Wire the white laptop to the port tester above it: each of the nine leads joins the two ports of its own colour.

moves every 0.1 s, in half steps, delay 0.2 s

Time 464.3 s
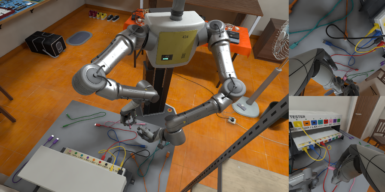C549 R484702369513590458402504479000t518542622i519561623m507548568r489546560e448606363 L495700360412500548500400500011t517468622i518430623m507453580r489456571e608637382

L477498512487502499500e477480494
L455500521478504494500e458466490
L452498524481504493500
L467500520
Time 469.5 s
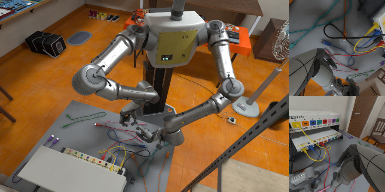C549 R484702368512590458402504481007t517534622i518568623m507547580r489543571e448606363 L495701360413501550500400501018t516473622i518425623m507453580r489456571e607638382

R511512496511480505500 L590432475450554499500t500499500e534426487
R520522489520464509500 L602410479442562498500i500501500
R525530485527452512500 L602396488440566497500
R528534482530444516500e528474491 L592382500438568496500
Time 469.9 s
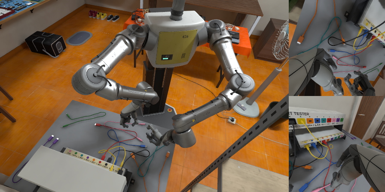C549 R485704367514592464404503472007t517534622i518568623m507547580r489543571e449605363 L511691355431518570503404528017t516473622i518426623m507453580r489456571e613628380

R530534483528442520500e544478485 L580376512437568498500
R532534484525442522500 L570368525437568498500
R530532487520446523500 L564364534440568497500
R522524490513460519500 L559364540440568497500e553396533
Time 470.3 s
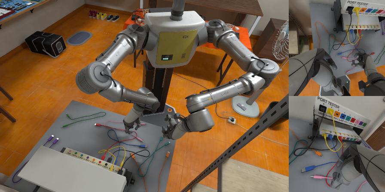C549 R491712364511599489422502437007t517534622i518568623m507547580r489543571e455601361 L531669356468554578523425562017t516472622i518426623m507453580r489456571e625606380

R516514494509474513500 L557362544440568497500e555396543
R509506500504486506500 L555362547440570497500e558404551
L556364550440570497500
L559366549440568497500
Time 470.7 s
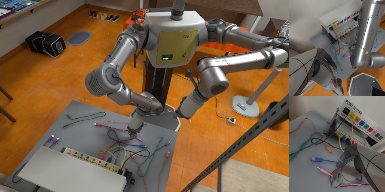C549 R495717362500600500441500419007t517534622i518568623m507547580r489543571e464601358 L544643362502585553554454571017t516472622i518426623m507453580r489456571e638584388

L561370550440568497500
L562372548440568497500
R502498501 L562374548441566495500e575460585
L562378548443564496500
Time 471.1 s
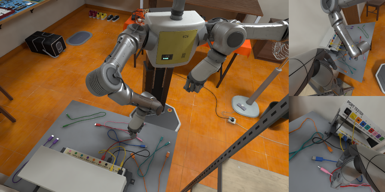C549 R495717363500600500442500419007t517534622i518568623m507547580r489543571e464601357 L557616370519598506584481551017t516472622i518426623m507453580r489456571e652569401

L558388546447560496500
L544418533460546497500
L530446520475530497500
L514472508490516498500
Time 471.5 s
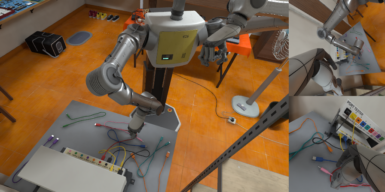C549 R495717363500600500442500419007t517534622i518568623m507547580r489543571e464601357 L569592377514590458598492516017t516472622i518426623m507453580r489456571e668563419

L501490503498506499500
L497498503500500500500
hold
hold
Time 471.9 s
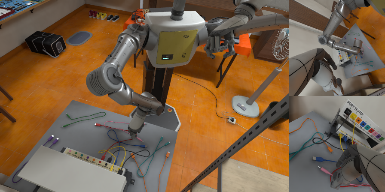C549 R495717362500600500442500419007t517534622i518568623m507547580r489543571e464601357 L571587377510586450599492507017t516472622i518426623m507453580r489456571e672563425

hold
L499500502
R500504500498502495500
R503516497491504485500
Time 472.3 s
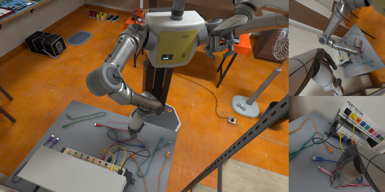C549 R495717363500600500442500419007t517534622i518568623m507547580r489543571e464601357 L571587378510586450599492507017t516472622i518426623m507453580r489456571e672563425

R507532494485506475500
R510544493480508471500
R509546495483508475500
R503540499
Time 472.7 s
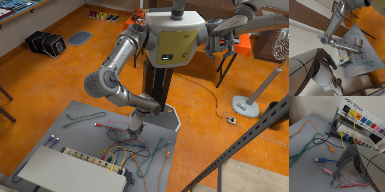C549 R497722361511599493439501421007t517534622i518568623m507547580r489543571e461605358 L571587378510586450599492507017t516472622i518426623m507453580r489456571e672563425

R500526500
R501512503
hold
Ri500500501
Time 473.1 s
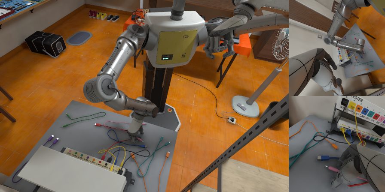C549 R497729360519597487437502422007t517534622i518568623m507547580r489543571e458614359 L571587378510586450599492507017t516472622i518426623m507453580r489456571e672563425

R501502503
Rt500503500i500498501 L495508498504494500500t500497500i500503500
Rt501504500i500496501 L486524492515484500500t500499500i500501500
Rt500504500 L472552480528470502500t500494499i501506498m500500498r500500499
R499502502t501504500i501496500 L456580467543454502500t500498500i500502500m500500501r500501500
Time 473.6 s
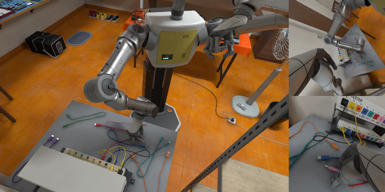C549 R498728360519597487437502422006t517535622i518568623m507547580r489543571e458615359 L571588378511587452599492509016t516472622i518427623m507453580r489456571e672563424

Rt501504500i501496500 L445602457554442503500t500497500i500503500m500500501e429510419
Rt501504500i500496501 L443614452558436502500t500492498i501508497m500500498r500500498e424520417
R501498503t500501500i499501501 L445620453560432503500t500499500i500501500m499500500r500499500e426536418
R500492504t500506498i500496498m500500499r500500499 L447624453560432503500t499502501i499497501m500500501r500500501e427552420
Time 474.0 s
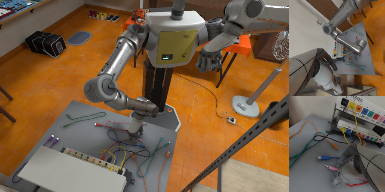C549 R498729360519597487437502422000t518539622i519563623m507547580r489543571e458615359 L564604372520597483593487535010t517468622i518430623m507453580r489457571e661564412

R500482504t501511495i502491494m500500496r500500497 L448624454560432503500e430564426
R501470503t501514494i503486492 L448626454560432503500e434576432
R503456508497502501500t501511496i502489495m500500497r500500497 L449626457557434504500e437582440
R503444517495508502500t500506498i501494498m500500497r500500497 L451628458558438502500
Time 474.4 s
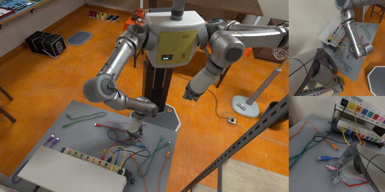C549 R497727360519597487437502422000t518541622i519562623m507547578r489543570e458613359 L552629364514593535569465564009t517467622i518430623m507453580r489457571e646573395

R508428535490520507500t500506498m500500497r500500497e528480491 L452628460556446502500
R513414554485534513500t500507498i501493497m500500497r500500497 L451628462555452501500
R515418559484538517500t500509497i501491496m500500497r500501497e574512477 L448630470554454503500
R512438550487530514500t501511496i502490495m500500497r500501497e577508480 L443630480554456503500
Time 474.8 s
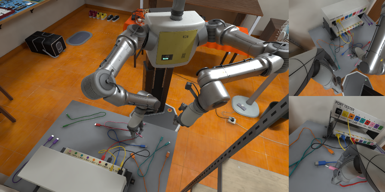C549 R498716363517597482432499427000t518541622i520561623m507547574r489543566e459608359 L540654356490569572540437566010t517468622i518430623m507453580r489457571e632591384

R508462530491518509500t501512495i502488494m500500497r500501497e561498486 L437626498554456503500
Rt501514494i502487493m500501497r500501498e533496495 L431622517555456501500
Rt501513494 L427614535553456500500
Rt501512495i503488494r500502499 L429602549550460501500
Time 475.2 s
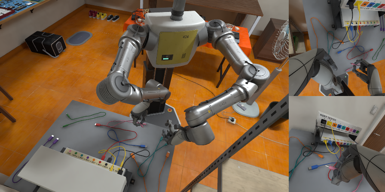C549 R499703372504596471419486443000t518542622i520561623m507547570r489544562e473609355 L528679352465537586523414546010t517468622i518430623m507453580r489457571e617616379

Rt500507498i501493497m500501499 L443578548541466501500
Rt500506498i501494497 L460550539529474500500
Rt500506498i500494497 L479524526515484500500
Rt500506498 L492508514
